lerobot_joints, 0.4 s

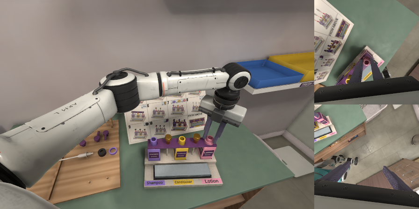R joints 16 117 11 111 -55 104 -156, 297 -412 387, 0 0 -100, 0 -100 0, 128. L joints 86 3 -84 61 83 -93 46, 538 -2 152, 0 0 -100, -20 -98 0, 28. Torso joints 393. Base. Head 26 38. Camera 148 38 575, 71 34 -62, 44 -90 0
{"right_j1.pos": 16.5, "right_j2.pos": 116.6, "right_j3.pos": 10.6, "right_j4.pos": 111.3, "right_j5.pos": -54.7, "right_j6.pos": 104.4, "right_j7.pos": -155.5, "right_grip.pos": 100, "left_j1.pos": 85.6, "left_j2.pos": 3.3, "left_j3.pos": -83.7, "left_j4.pos": 61.2, "left_j5.pos": 83.1, "left_j6.pos": -93.3, "left_j7.pos": 45.8, "left_grip.pos": 22, "t1.pos": 393.1, "forward.pos": 0.0, "left.pos": 0.0, "turn_left.pos": 0.0, "pan.pos": 25.9, "tilt.pos": 38.0}

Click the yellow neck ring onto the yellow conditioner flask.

{"right_j1.pos": 16.5, "right_j2.pos": 116.6, "right_j3.pos": 10.5, "right_j4.pos": 111.4, "right_j5.pos": -54.7, "right_j6.pos": 104.4, "right_j7.pos": -155.5, "right_grip.pos": 100, "left_j1.pos": 87.3, "left_j2.pos": 3.7, "left_j3.pos": -82.5, "left_j4.pos": 61.6, "left_j5.pos": 84.0, "left_j6.pos": -95.3, "left_j7.pos": 45.4, "left_grip.pos": 39, "t1.pos": 393.2, "forward.pos": 0.0, "left.pos": 0.0, "turn_left.pos": 0.0, "pan.pos": 25.9, "tilt.pos": 38.0}
